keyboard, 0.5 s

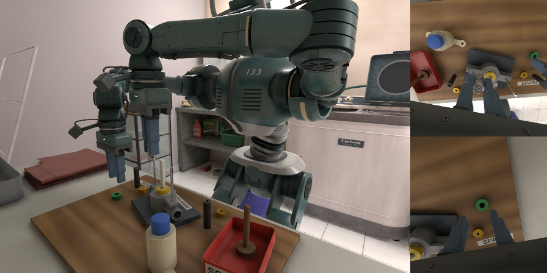R -242 241 570, 0 100 -1, -73 1 68, 37. L -113 127 449, 0 100 0, -55 0 84, 17. Base. Camera 1125, 0 23 97, 100 0 0

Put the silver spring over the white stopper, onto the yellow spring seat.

R> a5 f22 w2 q1 L> d7 r9 w54 x16
